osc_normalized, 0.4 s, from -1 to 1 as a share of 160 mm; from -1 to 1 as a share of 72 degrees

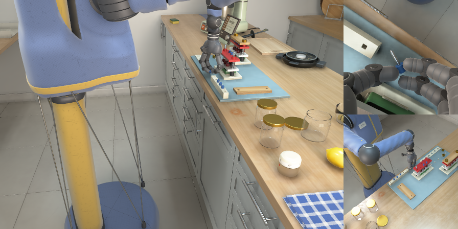R 607 -25 958, 1 -1 -100, -23 97 -1, 2, tips 0 -14 158, 15 12 160, -15 7 159. Base. Camera -206 -1273 1518, 37 79 -48, 91 -42 0

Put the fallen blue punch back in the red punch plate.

[-0.002, -0.002, 0.065, 0.000, 0.000, 0.000, 0.99, 0.000, 0.000, 0.000, 0.000, 0.000, 0.000, 0.000, 0.000, 0.000, 0.000, 0.000, 0.000]
